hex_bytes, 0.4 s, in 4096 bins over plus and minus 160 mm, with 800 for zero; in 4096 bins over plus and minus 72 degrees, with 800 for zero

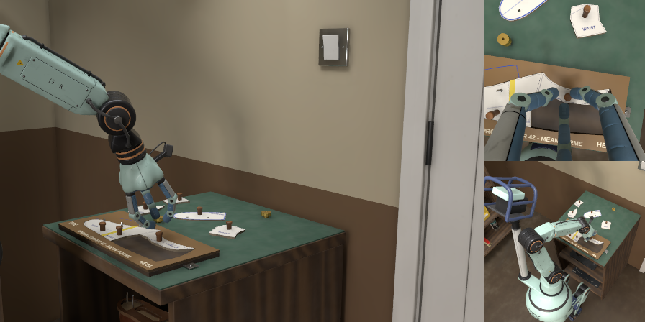R -179 350 1188, 26 92 29, 37 18 -91, 22, tips 0 -19 146, 16 10 147, -16 9 147. Base. Camera 414, 0 19 98, 100 0 0

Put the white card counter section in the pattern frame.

85A4028057F67DE7EBD8B800800800800800800800800800800800800
